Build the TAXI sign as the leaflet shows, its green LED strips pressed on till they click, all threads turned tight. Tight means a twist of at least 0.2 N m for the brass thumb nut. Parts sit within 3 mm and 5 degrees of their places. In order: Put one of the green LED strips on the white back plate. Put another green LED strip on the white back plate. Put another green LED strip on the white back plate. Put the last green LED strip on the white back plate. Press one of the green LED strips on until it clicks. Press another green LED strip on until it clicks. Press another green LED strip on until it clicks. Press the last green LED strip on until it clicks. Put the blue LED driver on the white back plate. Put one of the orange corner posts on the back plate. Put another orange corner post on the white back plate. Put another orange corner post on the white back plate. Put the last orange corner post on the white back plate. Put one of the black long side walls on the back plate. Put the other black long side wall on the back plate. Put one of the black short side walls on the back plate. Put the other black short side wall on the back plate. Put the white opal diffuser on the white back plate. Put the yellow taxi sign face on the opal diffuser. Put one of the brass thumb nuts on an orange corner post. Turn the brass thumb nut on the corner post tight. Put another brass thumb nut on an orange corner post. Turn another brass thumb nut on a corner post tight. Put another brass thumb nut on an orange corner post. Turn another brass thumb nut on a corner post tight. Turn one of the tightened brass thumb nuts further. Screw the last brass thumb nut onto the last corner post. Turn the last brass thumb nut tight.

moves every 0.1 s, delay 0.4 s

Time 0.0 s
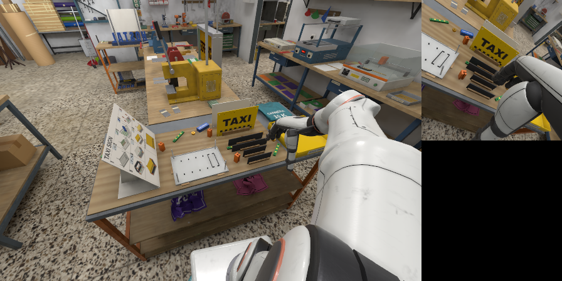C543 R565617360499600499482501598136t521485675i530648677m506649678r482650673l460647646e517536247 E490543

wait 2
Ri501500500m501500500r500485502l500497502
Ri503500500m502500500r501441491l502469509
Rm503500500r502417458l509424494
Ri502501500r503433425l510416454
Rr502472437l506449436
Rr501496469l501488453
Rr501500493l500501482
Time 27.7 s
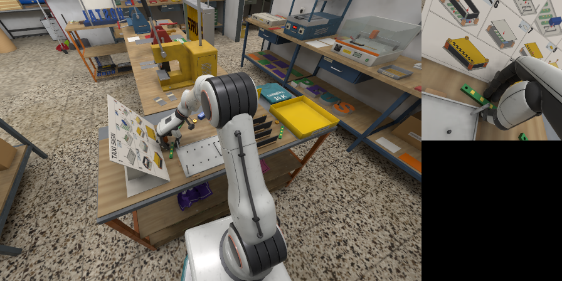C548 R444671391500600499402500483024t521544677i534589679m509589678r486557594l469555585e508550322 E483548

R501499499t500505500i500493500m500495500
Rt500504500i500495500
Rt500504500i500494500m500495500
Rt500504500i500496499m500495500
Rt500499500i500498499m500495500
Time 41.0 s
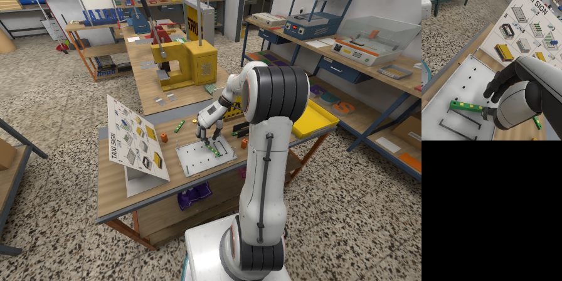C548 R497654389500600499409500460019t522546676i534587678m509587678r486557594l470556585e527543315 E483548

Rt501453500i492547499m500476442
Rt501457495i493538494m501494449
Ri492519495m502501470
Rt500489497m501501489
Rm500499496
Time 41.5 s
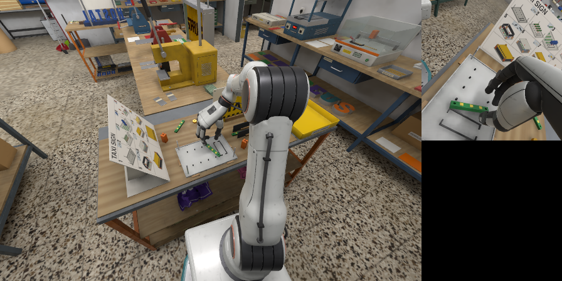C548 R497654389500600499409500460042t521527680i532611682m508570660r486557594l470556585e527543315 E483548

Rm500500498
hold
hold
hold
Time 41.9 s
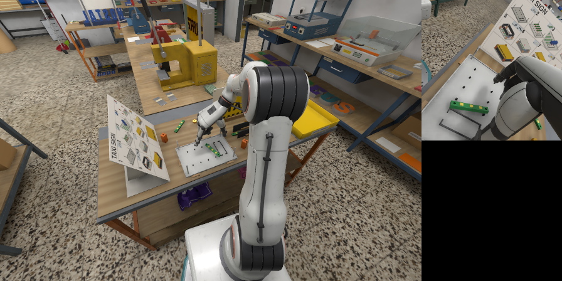C548 R497654389500600499408500460098t522485675i522647677m509562608r486557594l470556585e527543315 E483548

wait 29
R500505498500495500500t500507502i500492502
R499511498500489500500t500513502i500486502
R498514498500486500500t500516501i500484501
R498513497500486500500t500511500i500489500
R499512497500488500500t500509499i500490499
R499510497500490500500t500511500i500489500
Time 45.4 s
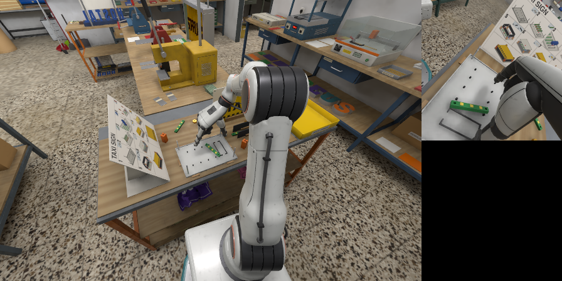C548 R497655389500600499410500457097t522486676i521646677m509562606r486557594l470556585e526543316 E483548

R499505498t500512500i500488500
R500501499500499500500t500512500i500487495
Rt500509499i500488489
Rt500509494i502488481
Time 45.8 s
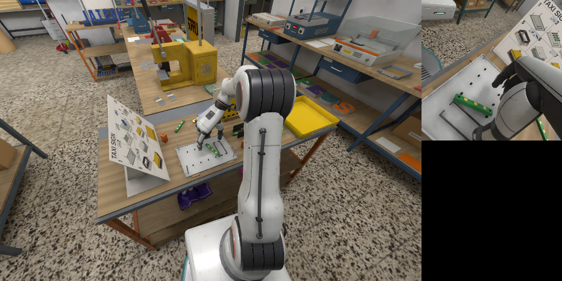C548 R497661388500600499420500440070t522503677i522627678m509562606r486557594l470556585e525547322 E483548

Rt500509487i502489484
Rt501508484i502490491
Rt500503491i500497498
Rt501506491i500496500
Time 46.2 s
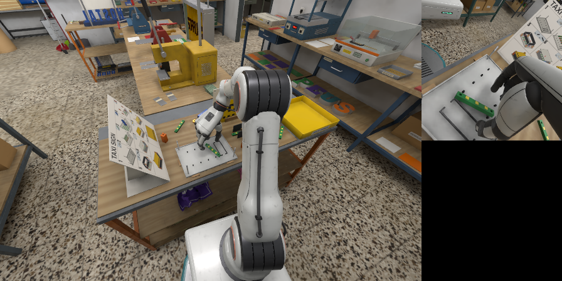C548 R496663388500600500423500436046t522518676i522609672m509562606r486557594l470556585e524548323 E483548

Rt501511494
Rt499501500i500498499m500500499r500500499l500500499
Rt500501500i501496498m500500497r500501497l500500497
Rt501500498i500499500m500501500r499500500l500499500
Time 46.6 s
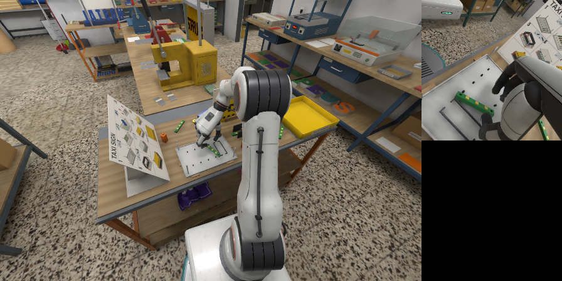C548 R496663388500600499423500436029t523529661i524596656m509561606r486557594l470556585e524548323 E483548

Rm500500501r500500501l500500501
Rt501503498
R499503499i500499500
R496510499t500505499i500496499m500500498r500500498l501500498
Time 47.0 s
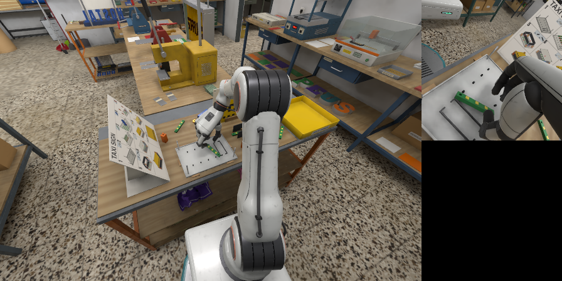C548 R496663388500600499423500436023t522534658i524593656m509561604r486557593l470556584e524548323 E483548

R495516499t500501500i500499500m500500501r499500500l501500500
R497518499t500501500i500501500r500500501
R498517499t500500501l500500501
R499514499i500501500
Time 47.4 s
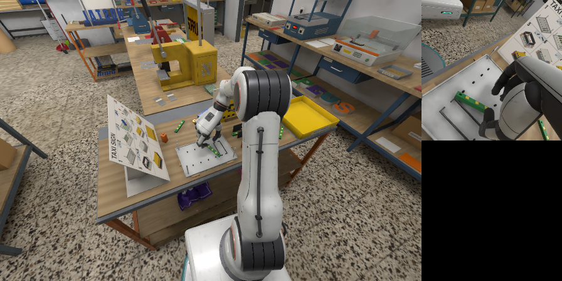C548 R496663388500600499423500436019t524537654i524593656m509561605r486557593l469556585e524548323 E483548

R500510499
R501508499
R501506499
hold
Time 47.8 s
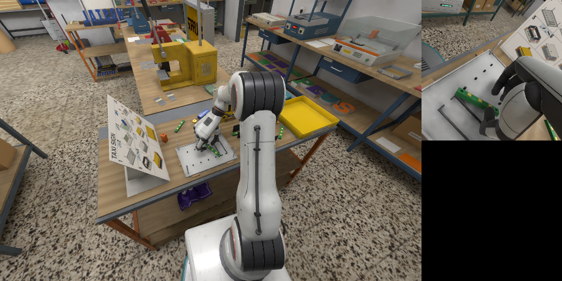C548 R494671387500600499423499436017t524539654i524593656m509561606r486557594l470556585e523551327 E483548

hold
Rt500502500i500498500
Rt500505500i500495500
hold
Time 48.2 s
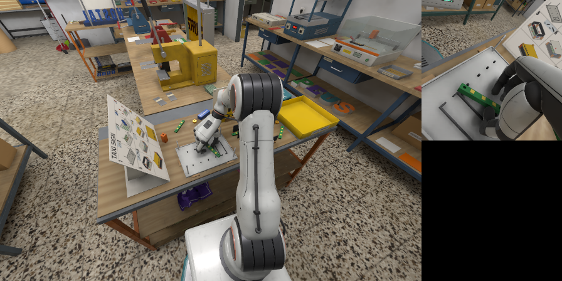C548 R494675387500600499423500436016t524540654i524593656m509561606r486557594l470556585e523552328 E483548

Ri500495500
Rt500502500i500495500
hold
Rt500502500i500495500
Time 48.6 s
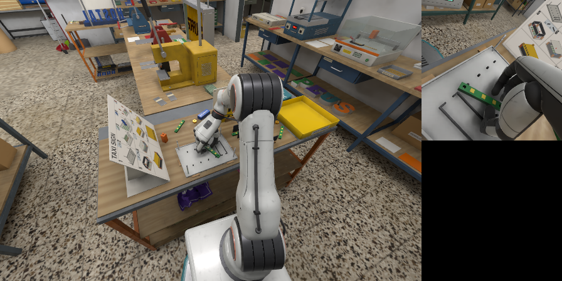C548 R494675387500600499423500436012t524543654i524591656m509561606r486557594l470556585e523552328 E483548

Rt500503500
Ri500495500
Rt500503500i500495500
Rt500503500
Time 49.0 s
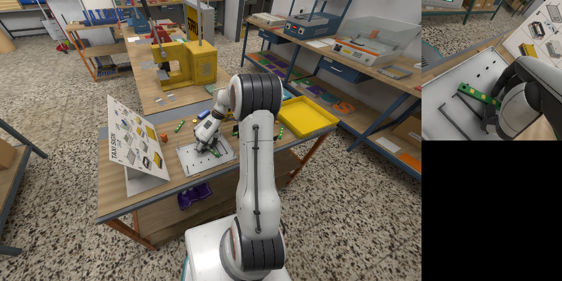C548 R494675387500600499423499436008t524546654i525588656m509561606r486557594l470556585e523552328 E483548

Rt500499500i500499500
Rt501501499i501498499m500501499r500500499l500500499
Rt501503498i501496498m500499495r500500496l501500496
Rm500499495
Ri500496499m500500495r500500496l501501496
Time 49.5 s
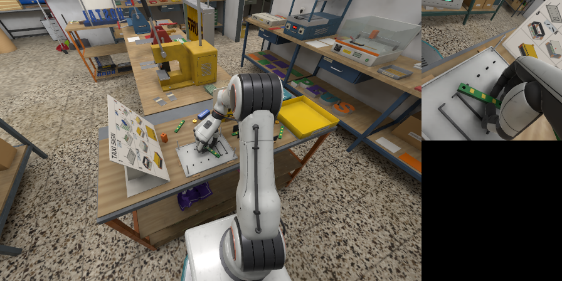C548 R494675387500600499423499436003t524549655i525584657m509561606r486557594l470556585e523552328 E483548

Rt500503499m500500495r500500496l501501496
Rm500500495r500500496
Rm500500496r500501496l500501497
Rm500500496r499501496l500501497
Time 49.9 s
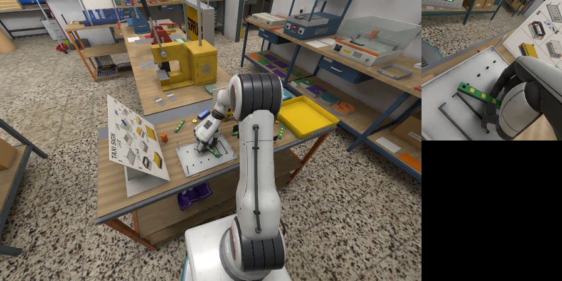C548 R494675387500600499423499436002t525549654i526583656m509561601r486557590l470556581e523552328 E483548

R501497500t501504499i501496499m500500496r499501496l500501497
R501493500m500501496r499501496l500501497
R500490499
R500490499m500502498r500502498l500501498
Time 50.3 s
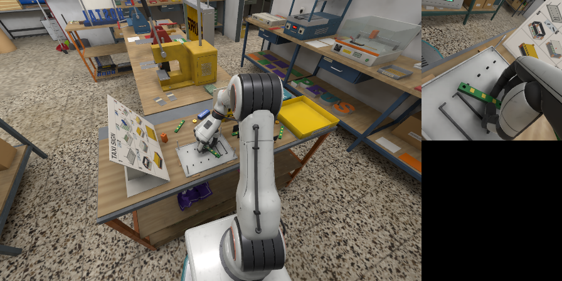C548 R494675387500600499423499436002t524549654i526583656m509561595r487557586l470557577e523552328 E483548

R500493499
hold
Ri500496498m500501499r499502499
hold
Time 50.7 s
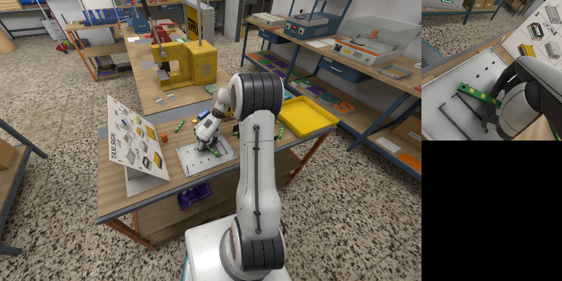C548 R494673387500600500423500436002t525549654i526583656m509562591r486558581l469559573e523551327 E483548

hold
R502499501499506500500
R504500503498514500500
R505500504497517500500
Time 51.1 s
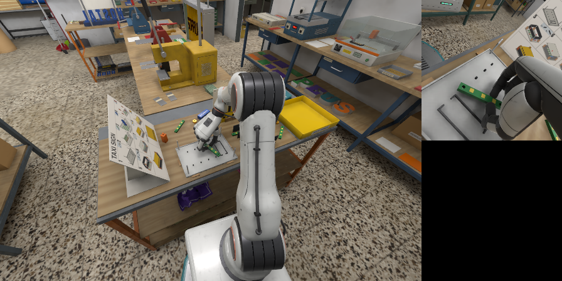C548 R494672387500600499423500436002t525549654i526583656m509564589r486560580l469559572e523551327 E483548

R505499504497517500500
R504499504498516500500
R505499504499515500500
R503499502500509500500
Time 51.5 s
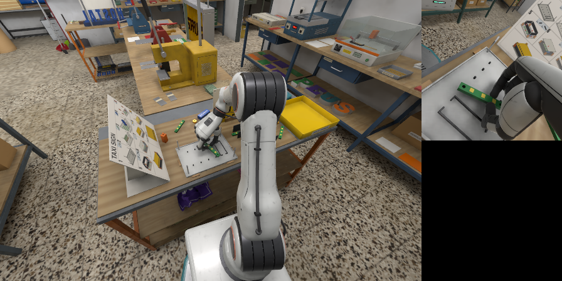C548 R495672388500600498417499444003t525549654i526583656m509564589r485561579l469559572e524551327 E483548

R501499500500503500500
R500499499
hold
hold
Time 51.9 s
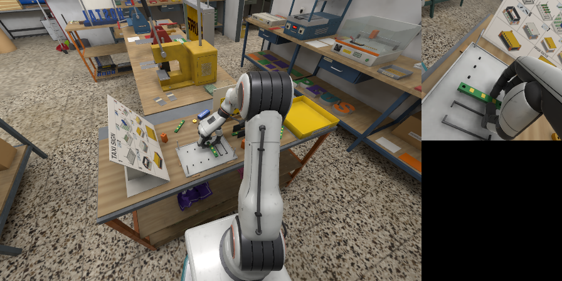C548 R497672390500600493406497466003t525549654i526583656m509564589r485561579l469559572e527550326 E483548

R501502499501499501500
R501506499501498501500
R501507499
R500505499
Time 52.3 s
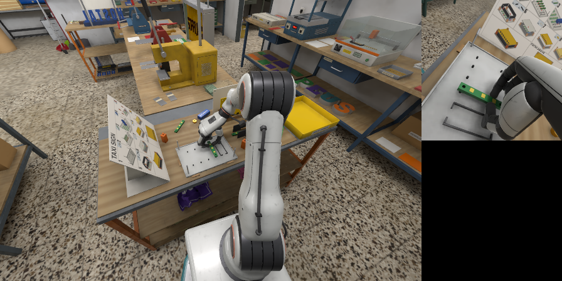C548 R497672390499600493405497469003t525549654i526583656m509564589r485561579l469559572e527550325 E483548

R500503499
hold
hold
R500500499
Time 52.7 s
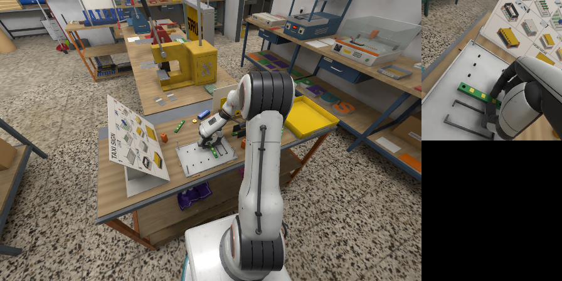C548 R497674390499600494406497467003t525549654i526583656m509564589r485561579l469559572e527551326 E483548

Rt500503499
Rt500501500i500499500
Rt500499500i500501500
Ri500501500
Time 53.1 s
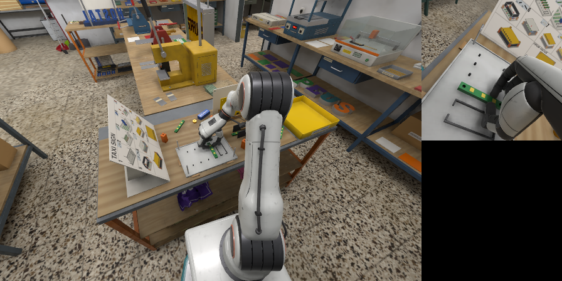C548 R497675390499600494406497467002t525550654i526583656m509564589r485561579l469559572e527551327 E483548

Rt500498500i500502499
R501499499t500497500i500502499
Rt500496501i500503500
Rt500496500i500502500
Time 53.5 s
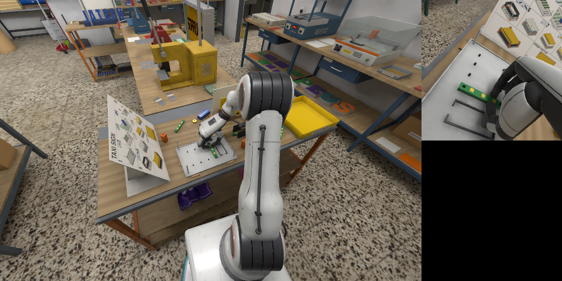C548 R497675390499600494406497467003t525549654i525584657m509564589r485561579l469559572e527551327 E483548

R500498499
R500489499t500497501r501500500l499500500
R499479500t500499501m500499502r501499501l500499501
R490475508500504500500t500501501m500499508r501498506l500498505
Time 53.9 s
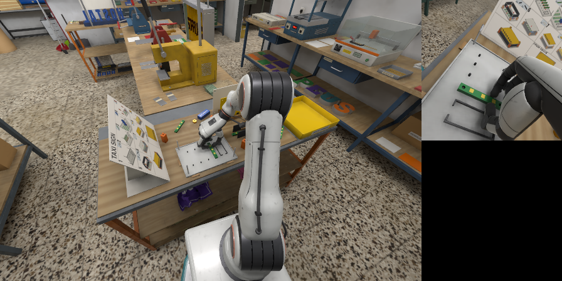C548 R497675390499600494406497467007t525547653i525586656m509564589r485561579l469559572e527551326 E483548

R479480518500509500500t500500501i499502500m500497511r500498505l500499504
R470488527501512499500m500498510r499498509l501498507
R464495532501515499500t500499500m500500508l501500505
R461498534502516500500m500500503r500499506l501501504
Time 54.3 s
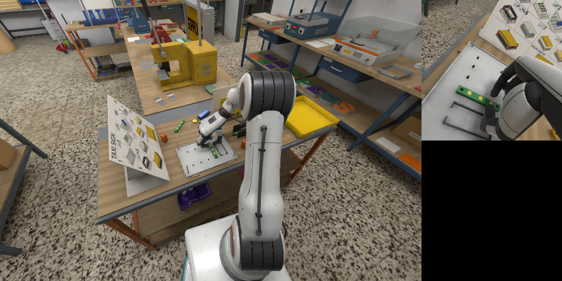C548 R497670390499600494406497467010t525544654i525587656m509564589r486560580l468559572e527549324 E483548

R462499534503516500500m500501503r500500503l501500502
R461499534503516500500r500500503l501500502
R461499534503516500500l500499502
R462499534504516500500
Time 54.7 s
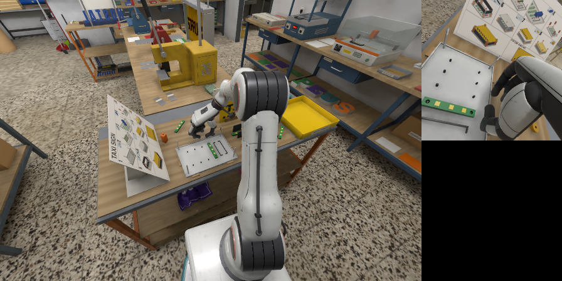C548 R484664402499600494401499484010t525544655i525589656m509561602r486557589l469557580e523550326 E483548

R462499534504516500500l500499501
R465503531503515501500l501499501
R470508527503513501500
R479513518503509500500
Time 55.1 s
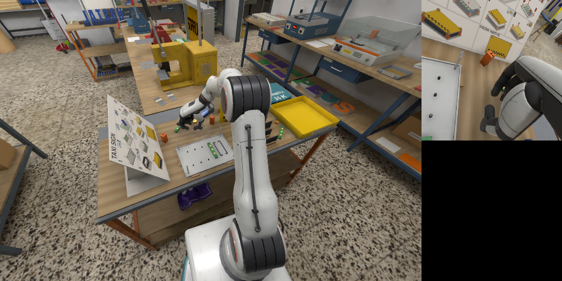C548 R468665417500600495400501508011t525544655i525589656m509562605r486557593l469557583e517555330 E483548

R489515510503505500500
R496510504
hold
hold
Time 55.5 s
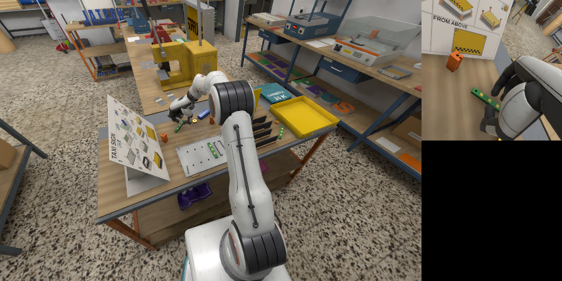C548 R453666431501600497405501530011t525544655i525590656m509562605r486557594l470556584e510561335 E483548

hold
R501509499
R500517500500500501500
R500517500
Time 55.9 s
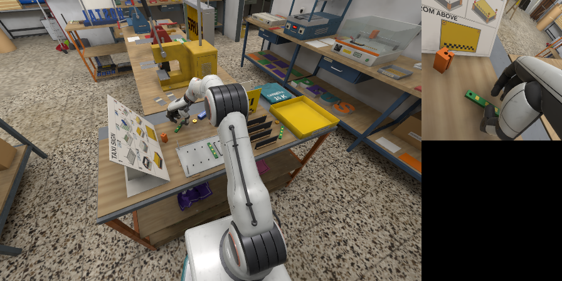C548 R449671434501600499406501534011t525544655i525590656m509562605r486557594l470556584e508564337 E483548

R501511499
R501505498
Ri500500501
hold
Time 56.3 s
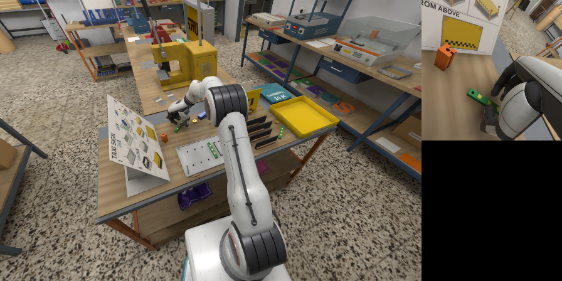C548 R449675434500600499406501534011t525544655i525590656m509562605r486557594l470556584e508565338 E483548

hold
Rt499505500i500496501
hold
Rt500504500i501496500
Rt500503500i500495500
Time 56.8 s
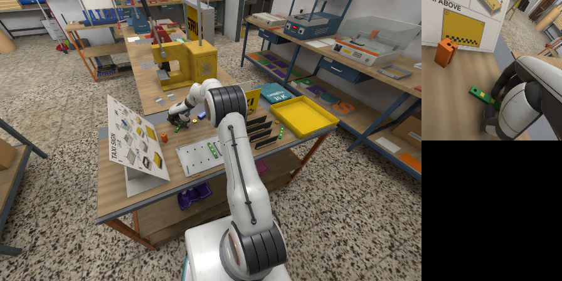C548 R449677434500600500406500534011t525544655i525589656m509562605r486557594l470556584e508566339 E483548

Ri500495500
R502502499t500503500i500495500
Rt500498500i500499500
Rt500500499i500498499r500500499
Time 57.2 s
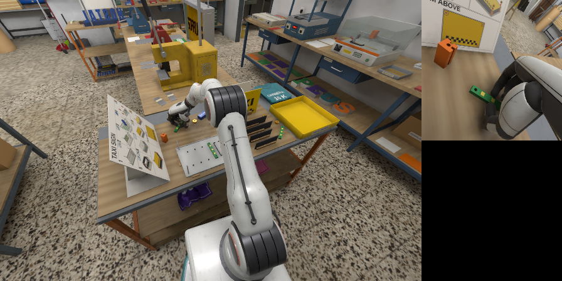C548 R449677434500600500406500534005t524548655i525587656m509562605r486557594l470556584e508566339 E483548

Rt501503498i501496498m500500496r500500496l500500497
Rt501504498i501495498l501501496
Rt501504498m500500495r500500496
Rm500500495r500500496l501501496
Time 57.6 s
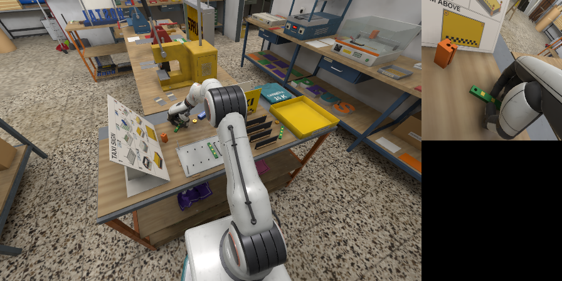C548 R449677434500600499406500534003t524549655i525585656m509562605r486557594l470556584e508566339 E483548

Rr500500496
Rm500500496r500501496l500501497
Rt500503499m500500496r500501496l500501497
R502498499
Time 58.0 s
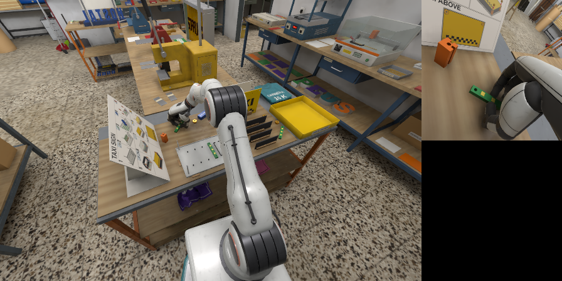C548 R449678434500600499406500534002t524550654i526583655m509562600r486557589l470557580e508566339 E483548

R502493499m500500496r500501496l500501497
R501487499
R500482499t500504499m500501497r499501497l500501498
R505482492500497500500
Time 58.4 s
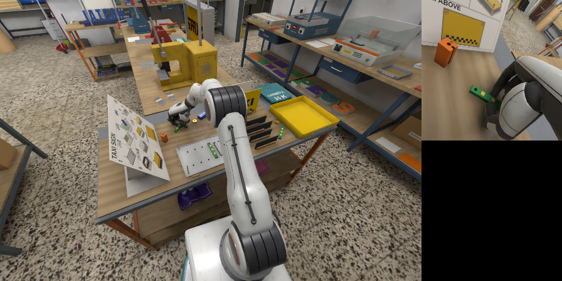C548 R449678434500600499406500534001t524550654i526583655m509562594r486558584l469558576e508566339 E483548

R515483479500492500500i501496499m500501498r499502499
R526487468500488500500
R531492461499485500500
R533496457498482500500
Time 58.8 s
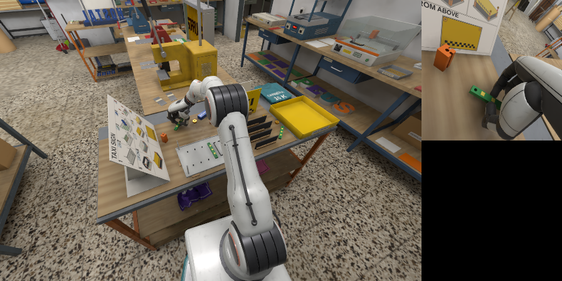C548 R449672433500600500406500533002t524550654i526583656m509563590r486559580l469559573e508564337 E483548

R533498457498482500500
R534498456498482500500
R534498456498482500500
R533498456497482500500
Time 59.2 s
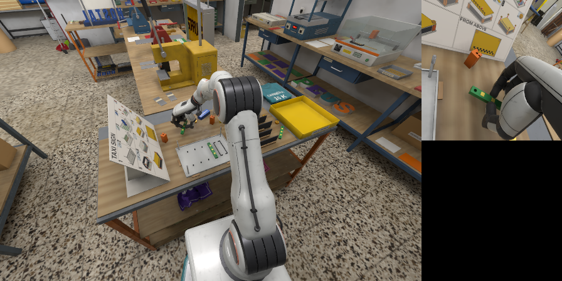C548 R460667419499600501401499515002t524550654i526583656m510564589r485560580l469559573e514556331 E483548

R533498456497483499500
R532500458498483499500
R529504463498484499500
R522510472497488499500
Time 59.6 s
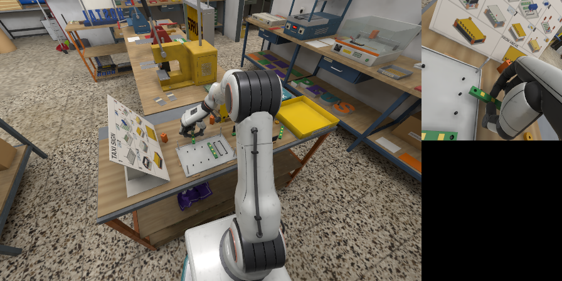C548 R475666401498600501401498488002t524550654i526583656m510564589r485560580l469559573e520548323 E483548

R513515482497493499500
R507514490498496499500
R503507496
hold
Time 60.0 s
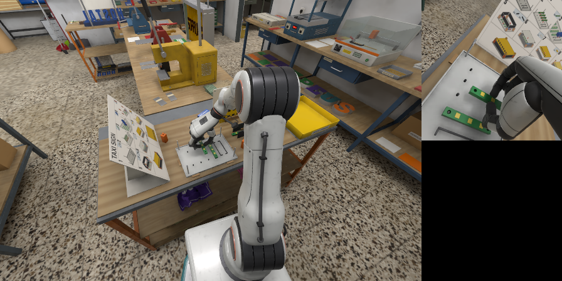C548 R488667384498600500406498465002t524550654i526583656m510564589r485560580l469559573e524544317 E483548

hold
Rt501504499i500495498r500501499
R500501499499502501500
R501504499499504502500
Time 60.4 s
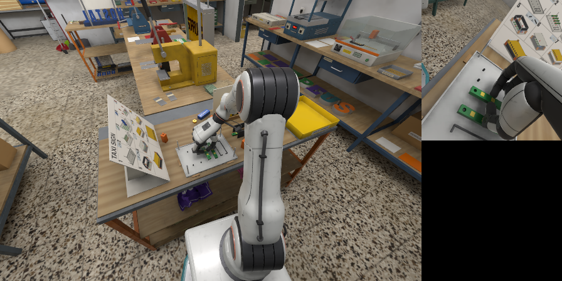C548 R490672381498600498408498460002t524550654i526583656m510564589r485560580l469559573e524545318 E483548

R502506499499504503500
R501506499
R501505499
R501505499
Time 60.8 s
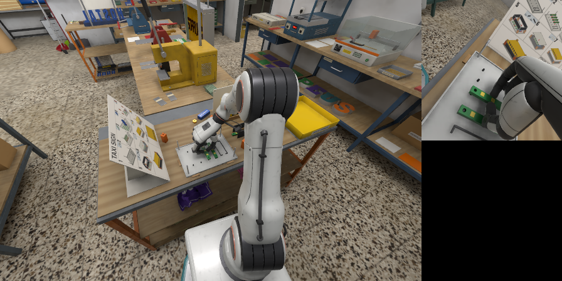C548 R490672381498600497408497462002t524550654i526583656m510564589r486561580l469559573e525545319 E483548

hold
hold
R501501499499500501500
R501498499
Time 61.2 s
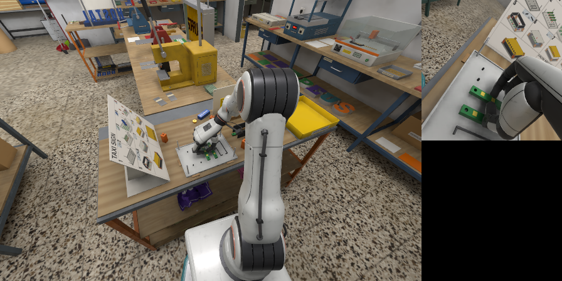C548 R490674381496600497407495465001t524551654i525583656m510564589r486561579l469559573e525546320 E483548

hold
hold
hold
hold
